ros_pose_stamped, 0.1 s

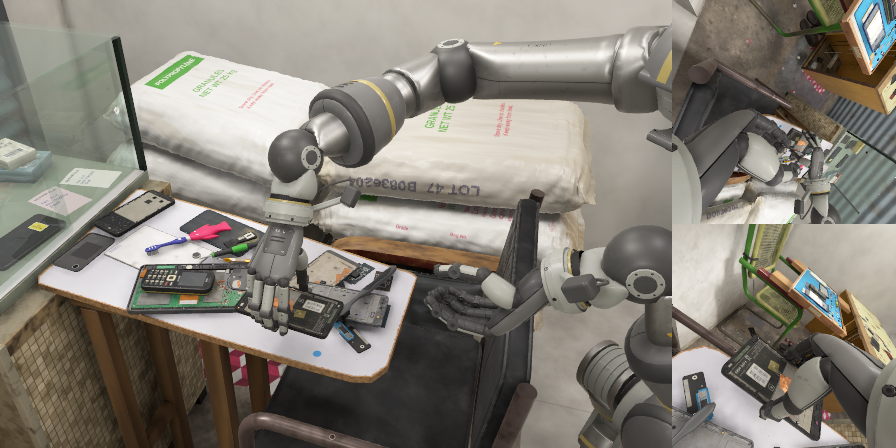R 723 -347 81, -9 4 -100, 76 65 -4, 65, tips 12 1 105, 17 80 107, 3 77 105, -11 77 102, -24 77 91. L 625 -168 212, 54 -84 6, -19 -5 98, 24, tips 13 -21 104, 17 -57 105, 4 -57 105, -11 -58 102, -23 -60 92. Camera 958 218 644, -39 -72 -57, -88 47 0
right_pose: {position: {x: 0.7234, y: -0.3474, z: 0.0810}, orientation: {x: -0.416, y: -0.908, z: 0.000, w: 0.048}}
right_gripper: {position: 0.0650}
right_thumb: {thumb_x: 0.0120, thumb_y: 0.0010, thumb_z: 0.1049}
right_index: {index_x: 0.0172, index_y: 0.0798, index_z: 0.1070}
right_middle: {middle_x: 0.0030, middle_y: 0.0774, middle_z: 0.1053}
right_ring: {ring_x: -0.0106, ring_y: 0.0771, ring_z: 0.1021}
right_little: {little_x: -0.0236, little_y: 0.0774, little_z: 0.0906}
left_pose: {position: {x: 0.6246, y: -0.1676, z: 0.2119}, orientation: {x: 0.671, y: 0.133, z: 0.268, w: 0.678}}
left_gripper: {position: 0.0239}
left_thumb: {thumb_x: 0.0125, thumb_y: -0.0208, thumb_z: 0.1042}
left_index: {index_x: 0.0173, index_y: -0.0573, index_z: 0.1052}
left_middle: {middle_x: 0.0036, middle_y: -0.0573, middle_z: 0.1051}
left_ring: {ring_x: -0.0107, ring_y: -0.0581, ring_z: 0.1021}
left_little: {little_x: -0.0228, little_y: -0.0597, little_z: 0.0921}

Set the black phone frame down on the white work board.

right_pose: {position: {x: 0.7256, y: -0.3520, z: 0.0440}, orientation: {x: -0.414, y: -0.909, z: 0.001, w: 0.042}}
right_gripper: {position: 0.0501}
right_thumb: {thumb_x: 0.0103, thumb_y: 0.0181, thumb_z: 0.1050}
right_index: {index_x: 0.0172, index_y: 0.0761, index_z: 0.1079}
right_middle: {middle_x: 0.0034, middle_y: 0.0685, middle_z: 0.1042}
right_ring: {ring_x: -0.0108, ring_y: 0.0727, ring_z: 0.1022}
left_pose: {position: {x: 0.6246, y: -0.1676, z: 0.2118}, orientation: {x: 0.671, y: 0.133, z: 0.268, w: 0.678}}
left_thumb: {thumb_x: 0.0118, thumb_y: -0.0208, thumb_z: 0.1045}
left_index: {index_x: 0.0173, index_y: -0.0572, index_z: 0.1052}
left_middle: {middle_x: 0.0037, middle_y: -0.0580, middle_z: 0.1048}
left_ring: {ring_x: -0.0109, ring_y: -0.0579, ring_z: 0.1020}
left_little: {little_x: -0.0229, little_y: -0.0599, little_z: 0.0922}
